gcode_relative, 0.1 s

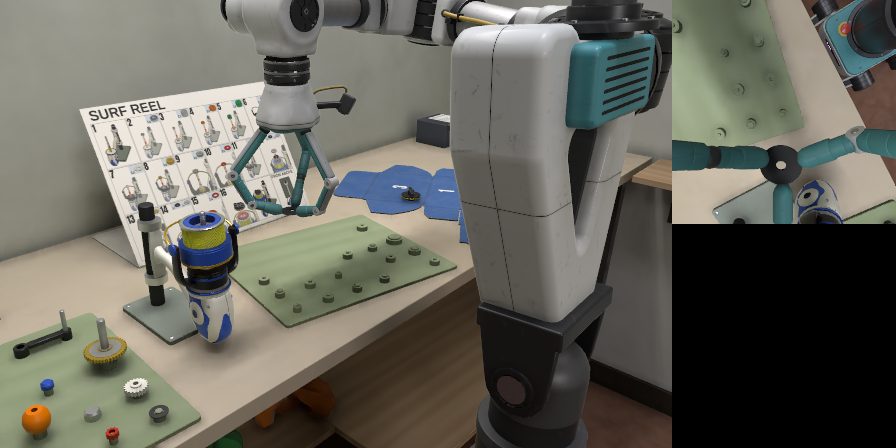R 377 23 149, 0 -1 -100, -49 87 0, 25, tips 0 -20 166, 17 9 167, -17 9 167. Camera -204 550 486, 63 -67 -39, -73 -69 1

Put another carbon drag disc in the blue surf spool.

G91 G1 X3.6 Y20.7 Z9.2 A0.0 B0.0 C0.0 S10.4
